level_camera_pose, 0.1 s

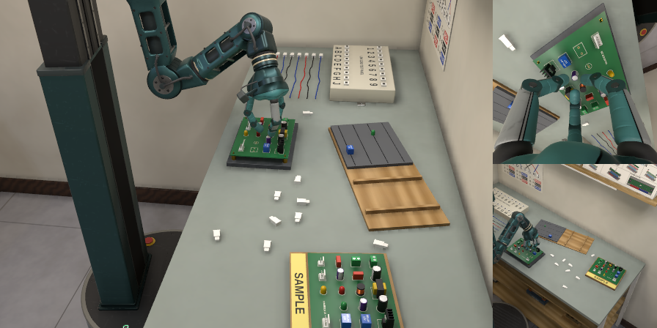R 31 637 1138, 0 100 0, -34 0 94, 22, tips 0 -20 153, 17 10 153, -17 10 153. Base. Camera 715, -2 55 84, 100 4 0
R508659535500600500466500594022t500500500i500500500m500500500 B500500500

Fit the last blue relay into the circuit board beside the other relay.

R514655534500600500458500591023
